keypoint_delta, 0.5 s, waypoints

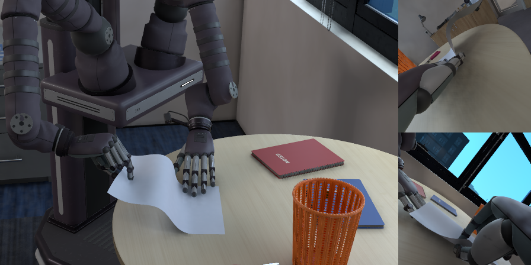R -142 769 1348, 61 79 -2, 79 -61 -3, 0, tips 15 35 140, 15 47 142, 7 37 66, -9 37 57, -23 35 52. L 12 891 1514, 0 97 -25, 3 25 97, 32, tips 61 -118 83, 27 -159 110, 5 -170 116, -19 -162 111, -41 -133 100. Camera 1589, 2 43 90, 100 -4 0

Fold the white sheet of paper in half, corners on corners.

R600453497414535503421548503t501514495i503484493m500500500r500500500l500500500 L500503500500500501500504509t500500500i500500500m499507508r500500500l499498497
